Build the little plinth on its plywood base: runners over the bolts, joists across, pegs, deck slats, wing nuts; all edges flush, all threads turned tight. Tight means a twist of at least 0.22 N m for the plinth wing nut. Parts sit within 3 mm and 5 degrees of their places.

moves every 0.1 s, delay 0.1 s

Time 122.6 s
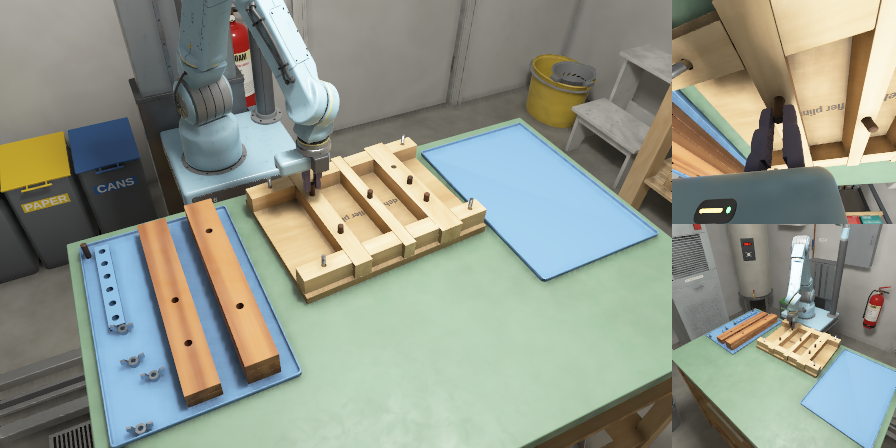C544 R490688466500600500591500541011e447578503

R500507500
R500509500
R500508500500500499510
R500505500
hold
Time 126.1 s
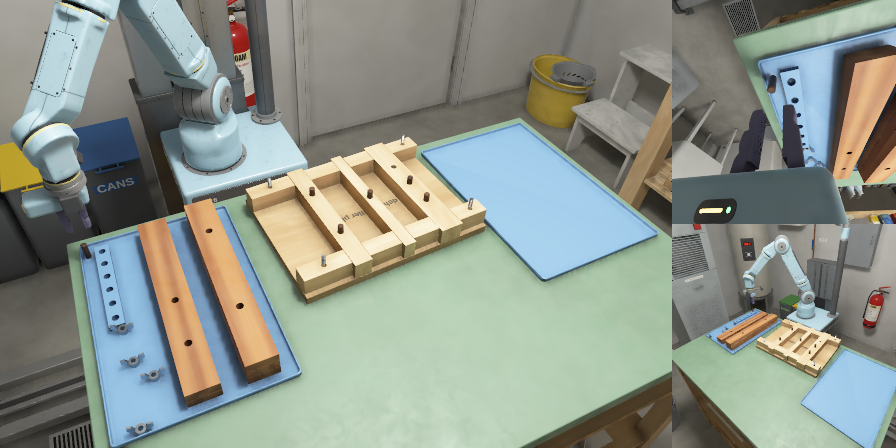C544 R379687434501600501591499541021e409581488

R500511500
R500504500
hold
hold
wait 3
R501500500
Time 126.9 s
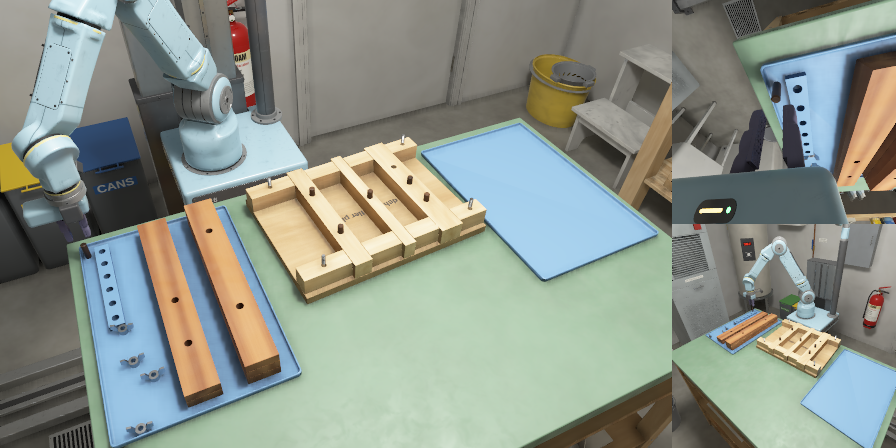C544 R378691434500600500591500541021e408583485

hold
hold
hold
R500505500
R500511500500501500500
R500516500
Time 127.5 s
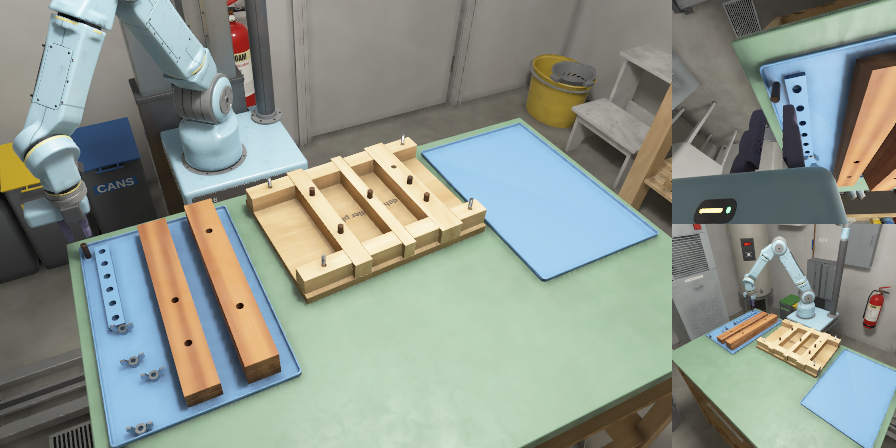C544 R379692434500600500591500541021e407583484

R499518500
R498515499
R497510499
R498504499
R499501500
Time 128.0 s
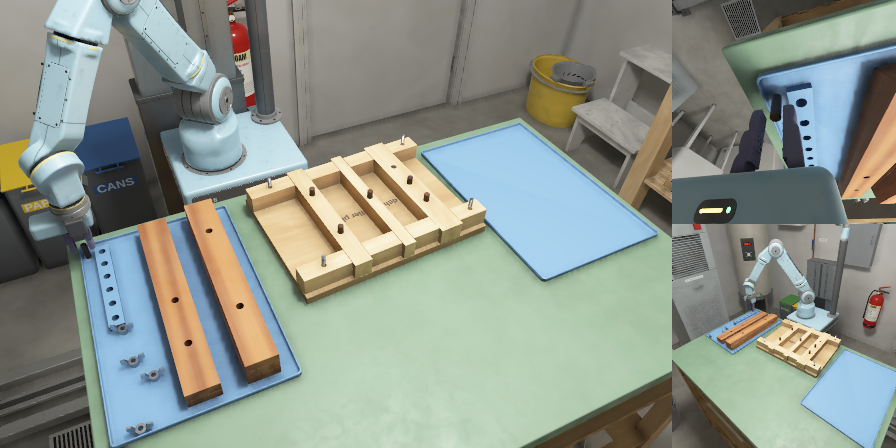C544 R378700434500600500592500540021e405587479

hold
R500500500500500500489
hold
hold
hold
